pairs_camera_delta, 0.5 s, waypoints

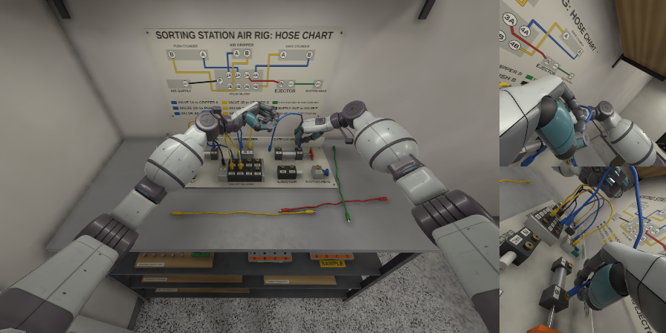R 243 -122 929, -21 39 90, -95 -28 -10, 0, tips 21 54 151, 36 74 156, 8 60 152. L 102 -157 713, 92 38 -9, -37 78 -50, 0, tips 24 -48 134, 28 -66 136, 9 -56 79. Base. Head 0 45. Camera 666, 0 -71 -70

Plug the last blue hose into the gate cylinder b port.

R: position x=+6 y=+8 z=+12 rotation rx=-3.1 ry=-3.8 rz=+3.8 thumb thumb_x=+5 thumb_y=+27 thumb_z=-13 index index_x=-5 index_y=-21 index_z=-8 middle middle_x=-1 middle_y=-10 middle_z=-6 | L: position x=+1 y=-2 z=+1 rotation rx=+0.1 ry=+0.1 rz=-0.1 thumb thumb_x=+4 thumb_y=-23 thumb_z=-14 index index_x=+5 index_y=+22 index_z=-16 middle middle_x=+0 middle_y=+1 middle_z=+0 | base forward=+0 left=+0 turn_left=+0.0
